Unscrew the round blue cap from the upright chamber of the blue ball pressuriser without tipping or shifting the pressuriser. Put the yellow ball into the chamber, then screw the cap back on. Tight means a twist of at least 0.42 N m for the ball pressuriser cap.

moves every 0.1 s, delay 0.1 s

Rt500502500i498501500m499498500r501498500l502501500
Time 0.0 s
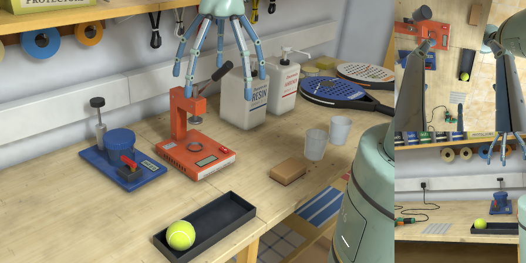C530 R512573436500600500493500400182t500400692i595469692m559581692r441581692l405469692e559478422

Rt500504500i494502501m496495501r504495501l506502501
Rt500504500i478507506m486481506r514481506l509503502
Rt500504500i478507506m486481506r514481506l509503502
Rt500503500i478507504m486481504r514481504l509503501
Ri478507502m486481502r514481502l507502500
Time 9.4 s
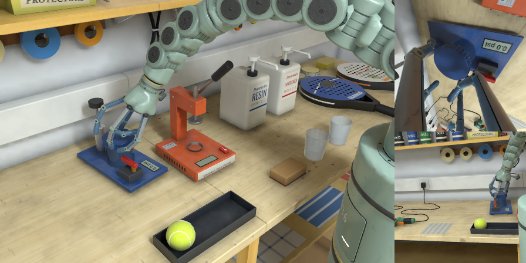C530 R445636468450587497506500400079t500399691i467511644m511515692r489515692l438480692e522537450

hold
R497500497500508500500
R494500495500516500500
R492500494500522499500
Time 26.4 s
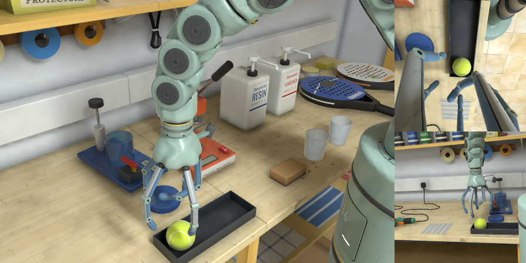C530 R491637399500600500482500402117t500435692i467511644m538552692r462553691l438480692e523517388

R502532499
R500528500
R500519499
R500509499
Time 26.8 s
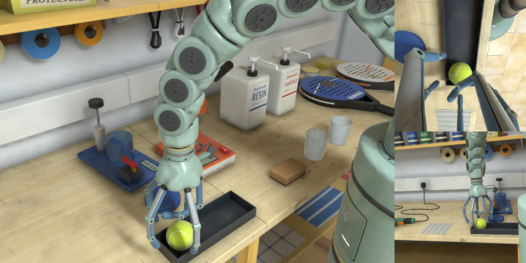C530 R492647398501600500482500402117t500435692i467511644m538552692r462553691l438480692e520524389

hold
hold
hold
hold
Rt500516500m492489500r507490500
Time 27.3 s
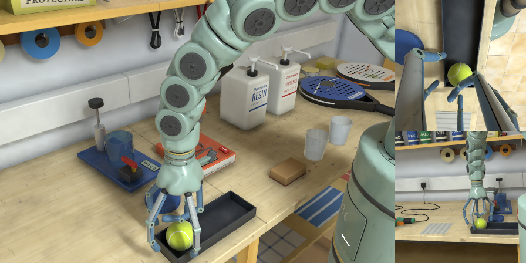C530 R492649398500600500482500402117t500435692i467511644m538552692r462553691l438480692e519526389

Rt500524500m488484500r511484500
Rt500522500m489485500r511485501
Rt500519500m490487500r509487501
Rt500512500m491488500r509488500
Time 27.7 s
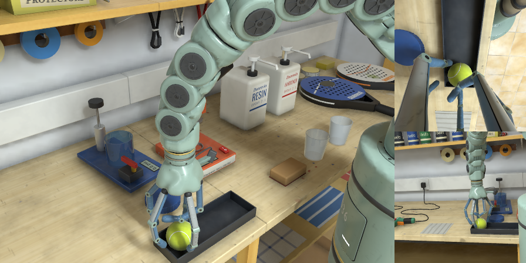C530 R492649398500600500482500402070t500463692i467511644m525535692r474535692l438480692e519526389

Rt500509500
Rt500508499m493490499r508490499
Rt500512497m490486497r511485497
Rt500515496m488484496r512484496
Rt500518494m487483495r513483495
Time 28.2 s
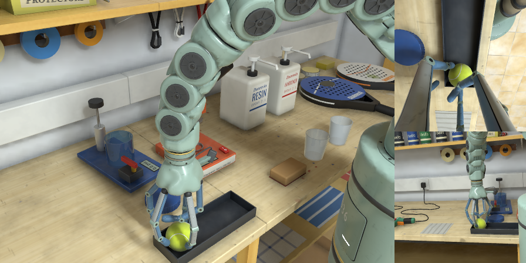C530 R492649398500600500482500402060t500466693i467511644m522530693r478530693l438480692e519526389

Rt500521493
Rt500523492m487483495r513483495
R500498500
R500489500500501501500
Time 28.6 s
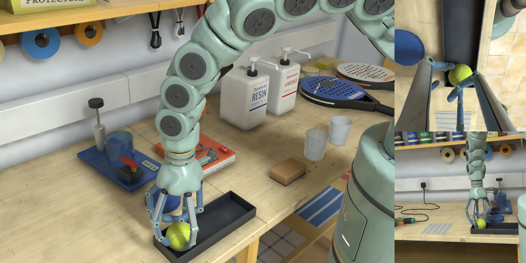C530 R492649398500600500482500402058t500468692i467511644m521529693r478530693l438480692e519526389

R500478501500502502500
R498468505501502503500
R495465511501503504500
R488469523501504504500
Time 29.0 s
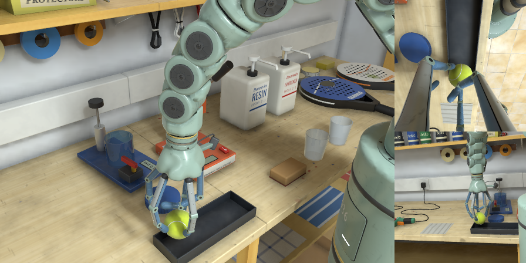C530 R491639400496600501479500402057t500469691i467511644m521529693r478530693l438480692e523519388

R482475535501504504500
R478482542502504504500
R477485543502504505500
R476487543502504506500
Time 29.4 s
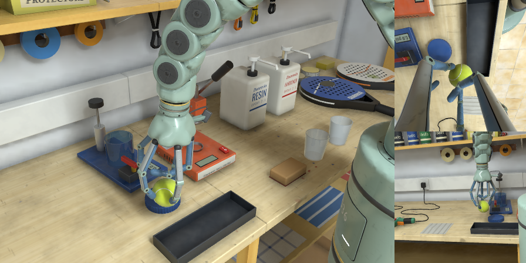C530 R483628414490599503473500404057t500469691i467511644m521529693r478530693l438480692e524512396

R476489544502504506500
R474489544502504506500
R474490544502504506500
R475492544502504506500
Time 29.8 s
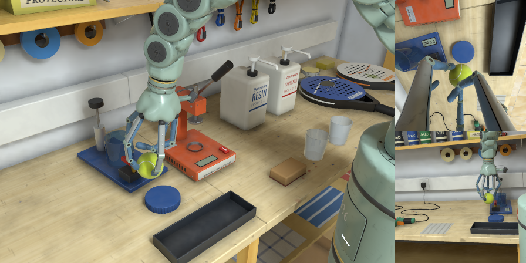C530 R472623433483598506468500405057t500469691i467511644m521529693r478530693l438480692e523512410

R476493543502504506500
R475493544502505507500
R475495544502505506500e499515532
R474496544502504506500e498518533
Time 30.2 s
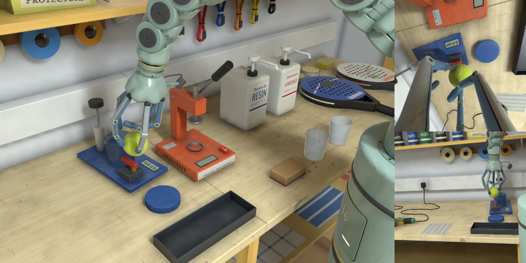C530 R459620454476596511461500408057t500469691i467511644m521529693r478530693l438480692e520518428

R474497544502503506500e498519533
R475499542502504507500e498522532
R477502539502504506500
R484506528502502505500
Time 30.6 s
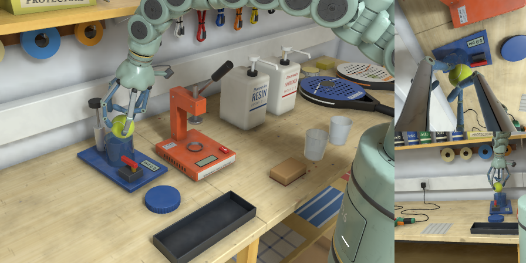C530 R449619472470594515456500410057t500469691i467511644m521529693r478530693l438480692e519528442

R489507517502501504500
R495504508
R498502502
hold
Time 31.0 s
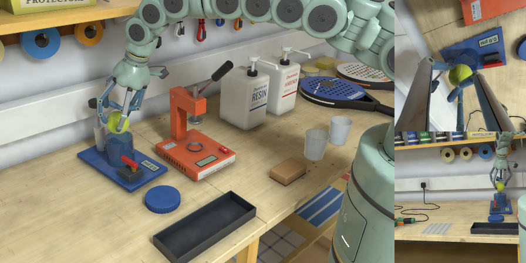C530 R446621477467593517455500411057t500469691i467511644m521529693r478530693l438480692e518532445

hold
hold
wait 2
R499499499
hold
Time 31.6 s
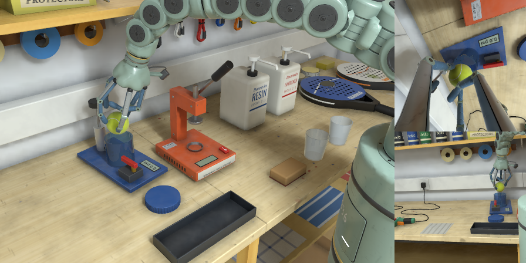C530 R446621477467593517455500411057t500469691i467511644m521529693r478530693l438480692e518532445

hold
hold
R501507500
R501513501
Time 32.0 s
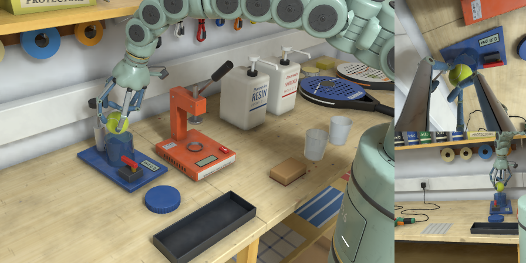C530 R445621477467593517455500411057t500469691i467511644m521529693r478530693l438480692e518532445

R501516501
R500515501
R500513500
R500510499
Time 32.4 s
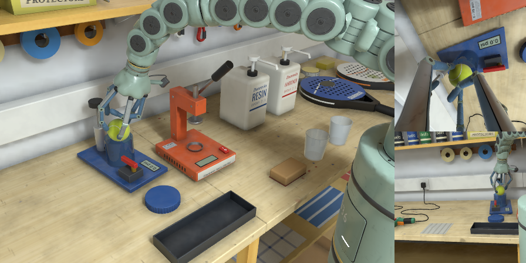C530 R446628477467593517455500411057t500469691i467511644m521529693r478530693l438480692e517536446

hold
hold
R499499501
hold
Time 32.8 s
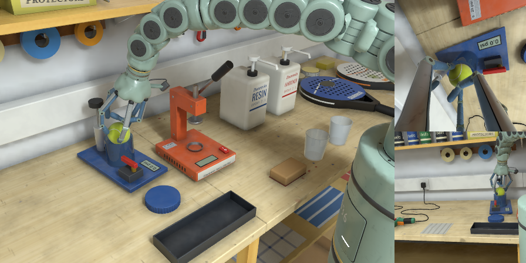C530 R446629477467593517455500411057t500469691i467511644m521529693r478530693l438480692e517537446

R500500500t500484500m508511500r492511500
Rt500480501m511515501r489515501
Rt500478501m512516501r488516501
Rt500484499m508511499r493510499
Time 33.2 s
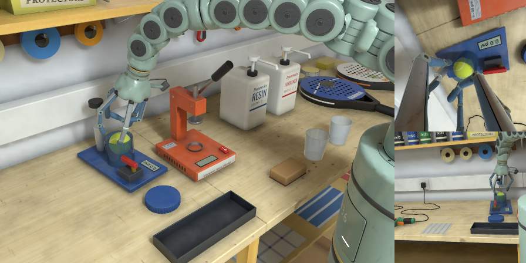C530 R446629477467593517455500411087t500452692i467511644m529540693r470541694l438480692e517537446

Rt500495499m501502498r499501498
Rt500501500m499498499r502498499
Rt500504500m498497499r502497499
hold
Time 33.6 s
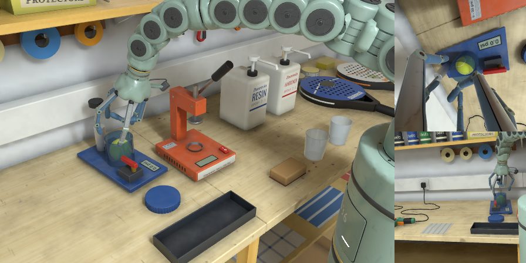C530 R446629477467593517455500411096t500445692i467511644m532544692r468544692l438480692e517537446

hold
hold
R500490500
R501480498500499501500
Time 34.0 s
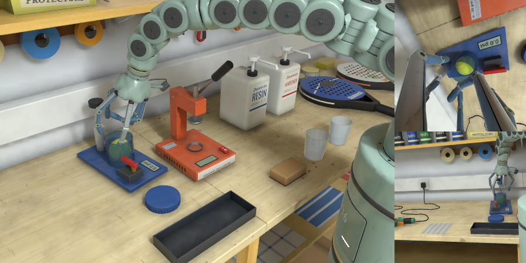C530 R446629477467593517455500411094t500446691i467511644m531543691r469543691l438480692e517537446

R507481489501498502500
R514491479501498502500
R521501469501498501500
R525507464500497501500
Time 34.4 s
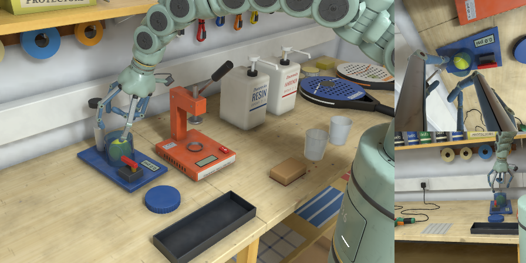C530 R450623470462591517457500410094t500446691i467511644m531543691r469543691l438480692e521525437

R527512461501497501500
R527514461501498501500
R527514462501498501500e505491467
R526514463501497501500
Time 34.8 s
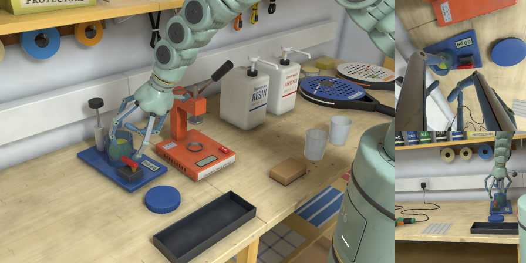C530 R460628456459590517461499408094t500446691i467511644m531543691r469543691l438480692e523520425

R525514464502497500500
R525517462502498500500
R525516463502498500500
R525516462501497501500
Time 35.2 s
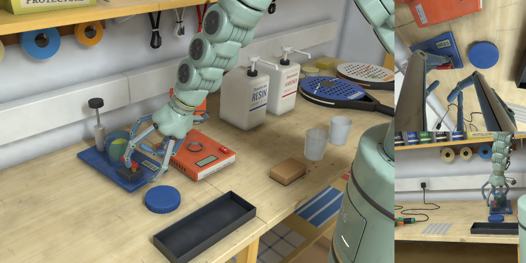C530 R473635439455588517465500406094t500446691i467511644m531543691r469543691l438480692e529518421

R525517462501497501500
R522516467501498501500
R515511476
R507506486500499500500
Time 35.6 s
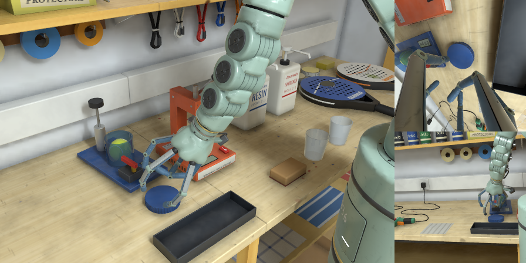C530 R481640426452586516468500405094t500446691i467511644m531543691r469543691l438480692e534523421

hold
hold
hold
hold
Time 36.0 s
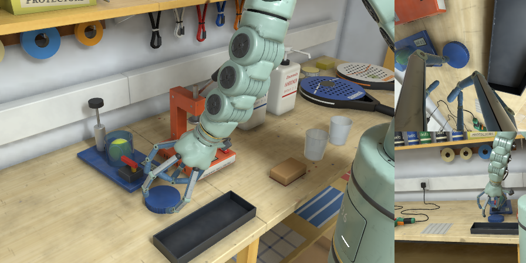C530 R482641424453587516468500405094t500446691i467511644m531543691r469543691l438480692e534523421

hold
R501501501
hold
hold
hold
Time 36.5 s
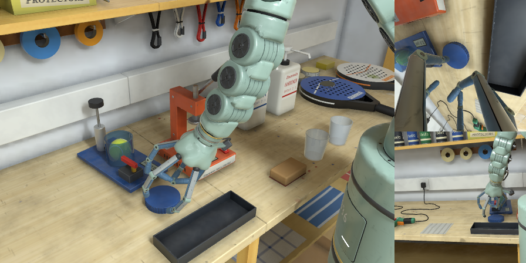C530 R482641425453587516468500405094t500446691i467511644m531543691r469543691l438480692e534523421

Rt500483500m490487500r510487500
Rt500485501m492489502r508489502
Rt500487501m492490502r508489502
Rt500492501m492489501r508489501
Rt500491500m491488499r509487499
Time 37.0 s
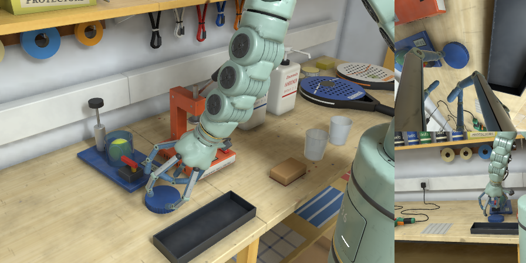C530 R482641425453587516468500405087t500431692i467511644m523532693r477532693l438480692e534523421

Rt500491500m491487498r510487498
Rt500492500m493490498r507491498
Rt500493500m496494499
Rt500493500
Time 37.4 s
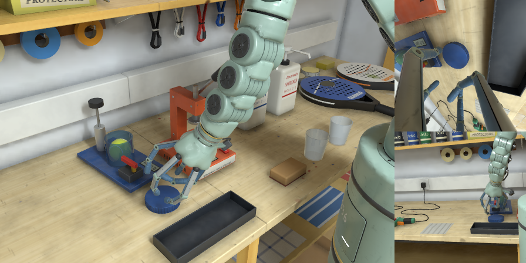C530 R482641425453587516468500405069t500418692i467511644m512516691r489516691l438480692e534523421

Rt500493500
Rt500493500
Rt500493499
R500502500t500492499
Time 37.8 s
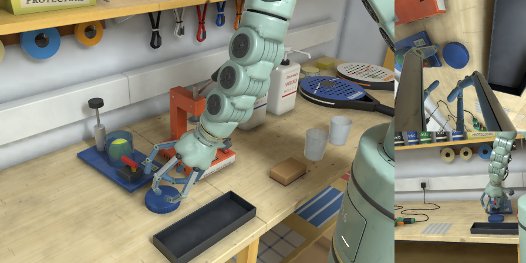C530 R482641425453587516468500405073t500408692i467511644m511515691r489515691l438480692e534523421

R495510501t500492498
R490521501t500494499
R487529502
R486530503
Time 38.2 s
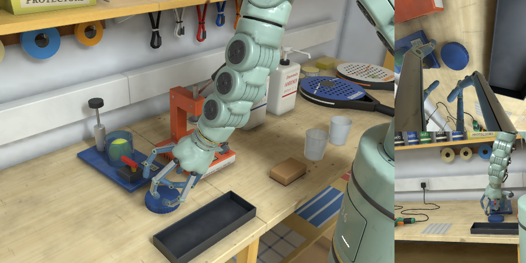C530 R480646425453587516468500405079t500399691i467511644m511515691r489515691l438480692e531528422

R490525505
R494515505
R498506504
hold
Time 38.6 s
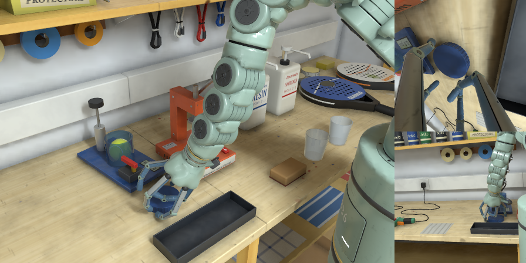C530 R476656427453587516468500405080t500398691i467511644m511515691r489515691l438480692e527538424

R499500500
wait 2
Rm500500501
hold
R499499500
hold
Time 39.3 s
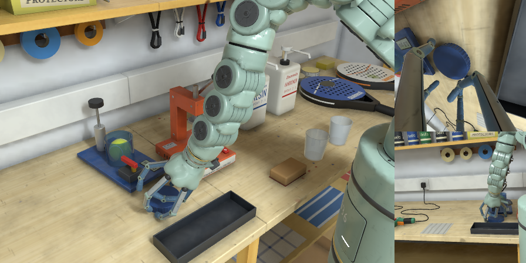C530 R476656427453587516468500405079t500398691i467511644m510514692r489515691l438480692e527538424

hold
hold
Rt500512502m491487497r508489498
Rt500512502
Rt500512501m492489497r508489498
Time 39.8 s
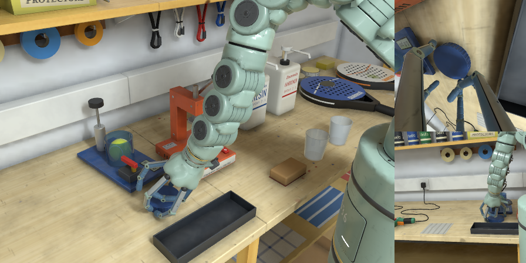C530 R475656427453587516468500405063t500406692i467511644m505507691r494508691l438480692e527538423

Rt500512500m492490495r509488496
Rt500513500m489484492r510486494
Rt500517501m488484491r512484491
Rt500525503m488484491r512484491
